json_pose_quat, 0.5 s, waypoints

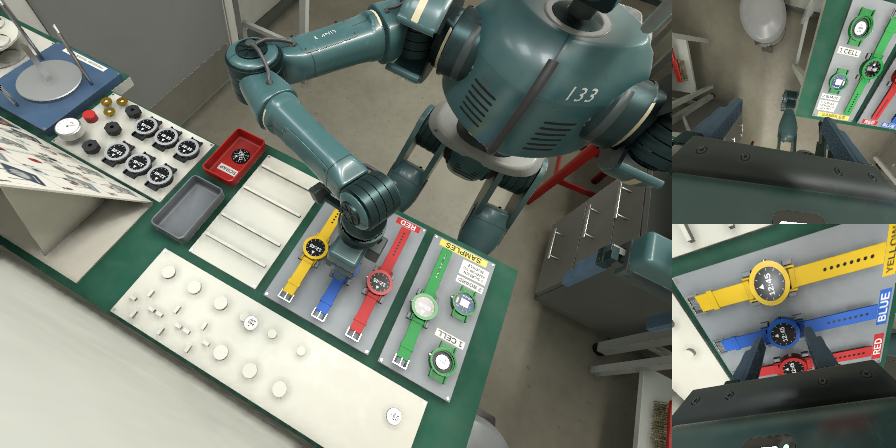R 436 -124 39, 0 -1 -100, -100 -3 0, 55. L 343 232 179, 0 0 -100, 0 -100 0, 110. Base. Camera 676 -68 622, -44 -17 -88, -51 85 9
{"right": {"position": [0.436, -0.124, 0.039], "rotation": [0.006, 0.717, -0.697, 0.003], "gripper": 0.055}, "left": {"position": [0.343, 0.232, 0.179], "rotation": [0.000, 1.000, 0.000, 0.000], "gripper": 0.110}, "base": [0.000, 0.000, 0.000]}

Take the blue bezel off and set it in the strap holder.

{"right": {"position": [0.436, -0.123, 0.022], "rotation": [0.006, 0.716, -0.698, 0.003]}}
